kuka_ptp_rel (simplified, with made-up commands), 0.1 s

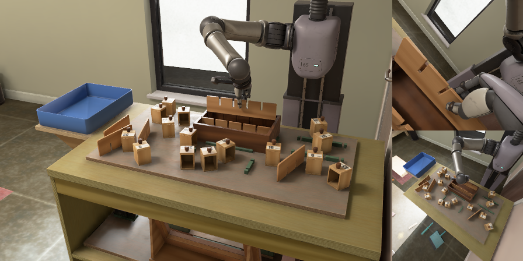R joints 112 50 60 100 -53 -106 -137, 377 -201 136, -5 -3 -100, -100 -5 6, 1, tips 12 31 105, 20 45 106, 5 44 106, -9 36 47. Torso joints 764. Base. Camera 1661 190 721, -81 -36 -46, -39 92 -3

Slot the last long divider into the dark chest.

PTP_REL {A1 -0.15, A2 -0.21, A3 -0.11, A4 0.02, A5 -0.18, A6 0.24, A7 0.15}
GRIP(0.0)
